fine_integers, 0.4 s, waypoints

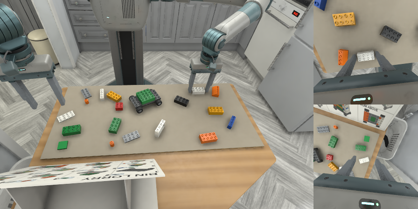R 650 -220 158, 1 0 -100, 15 -99 0, 76. L 465 378 30, -1 0 -100, 0 -100 0, 76. Base. Camera 1064 92 594, -67 9 -74, 8 100 5
65021,-21970,15842,-31302,-2326,-93,7591,46502,37752,3032,-31395,-59,101,7630,0,0,0

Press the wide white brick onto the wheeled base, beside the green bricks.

65015,-22037,15850,-31298,-2326,-93,7591,46502,37752,3032,-31395,-201,50,5246,7,-3,-5
